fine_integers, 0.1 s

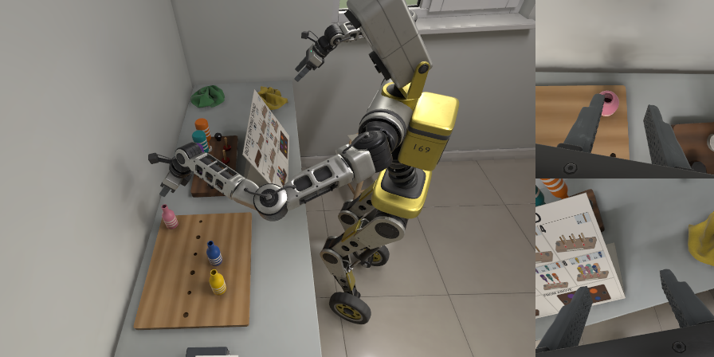R 480 -256 317, 60 25 -76, 39 -92 0, 72. L 643 445 217, 57 15 -81, 27 -96 1, 42. Base. Camera -33 899 1003, 36 -59 -73, -88 -47 -5
48010,-25619,31652,-27700,-5644,-10198,7161,64306,44506,21687,-28862,-3998,-9435,4244,0,0,0

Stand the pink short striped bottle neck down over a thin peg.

48011,-25621,31653,-27708,-5626,-10204,7161,66292,46769,19197,-28407,-5177,-9246,4244,-1,1,0
